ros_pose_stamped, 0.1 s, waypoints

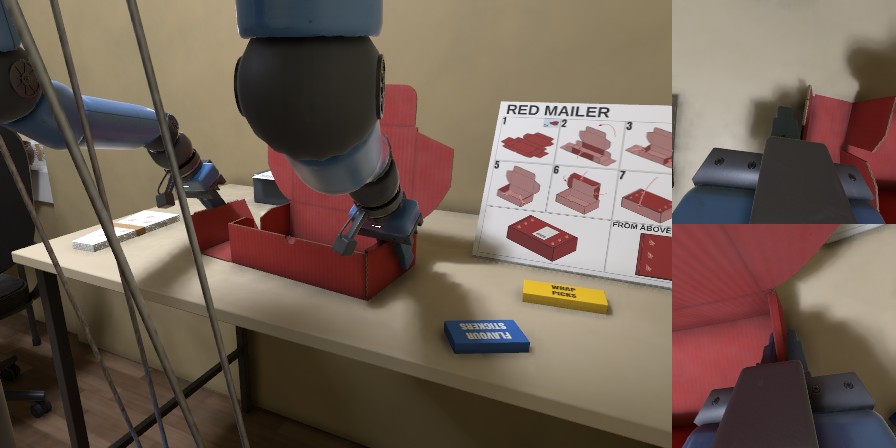R 492 -138 32, 55 -6 -83, -11 -99 0, 12. L 537 264 39, 54 -15 -83, -10 -99 12, 0. Base. Camera -215 -384 325, 85 44 -30, 46 -89 0
right_pose: {position: {x: 0.4922, y: -0.1382, z: 0.0316}, orientation: {x: 0.956, y: -0.053, z: 0.289, w: 0.017}}
right_gripper: {position: 0.0124}
left_pose: {position: {x: 0.5369, y: 0.2638, z: 0.0389}, orientation: {x: 0.956, y: -0.033, z: 0.284, w: 0.071}}
left_gripper: {position: 0.0000}
base: {forward: 0.0000, left: 0.0000, turn_left: 0.000}

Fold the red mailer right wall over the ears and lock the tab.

right_pose: {position: {x: 0.4923, y: -0.1385, z: 0.0296}, orientation: {x: 0.954, y: -0.054, z: 0.296, w: 0.017}}
right_gripper: {position: 0.0000}
left_pose: {position: {x: 0.5349, y: 0.2405, z: 0.0200}, orientation: {x: 0.950, y: -0.015, z: 0.283, w: 0.135}}
base: {forward: -0.0002, left: -0.0002, turn_left: 0.000}
